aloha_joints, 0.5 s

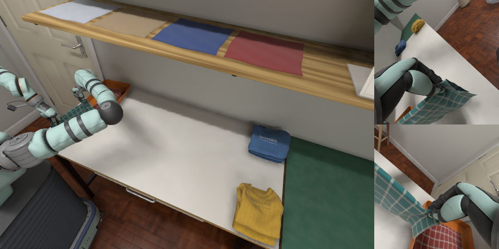R joints 99 77 -73 111 130 -62 -5, 513 -143 939, 1 1 -100, 29 96 1, 0, tips 12 32 105, 18 41 105, 4 40 105. L joints 116 35 -76 118 109 -57 30, 328 -121 939, 0 1 -100, 10 99 1, 0, tips 12 -33 105, 18 -42 105, 3 -40 106. Torso joints 143. Base. Camera -149 -835 1641, 67 11 -74, 21 -98 5
[2.025, 0.612, -1.325, 2.058, 1.905, -0.991, 0.530, 0.00, 0.012, -0.033, 0.105, 0.018, -0.042, 0.105, 0.003, -0.040, 0.106, 1.722, 1.351, -1.271, 1.932, 2.275, -1.075, -0.095, 0.00, 0.012, 0.032, 0.105, 0.018, 0.041, 0.105, 0.004, 0.040, 0.105, 0.143, 0.000, 0.000, 0.000]

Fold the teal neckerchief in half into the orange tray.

[2.060, 0.603, -1.289, 1.982, 2.010, -1.034, 0.472, 0.00, 0.019, -0.075, 0.078, 0.015, -0.015, 0.089, 0.005, -0.024, 0.096, 1.757, 1.351, -1.246, 1.864, 2.359, -1.158, -0.114, 0.00, 0.019, 0.073, 0.079, 0.014, 0.014, 0.088, 0.005, 0.025, 0.096, 0.143, 0.000, 0.000, 0.000]
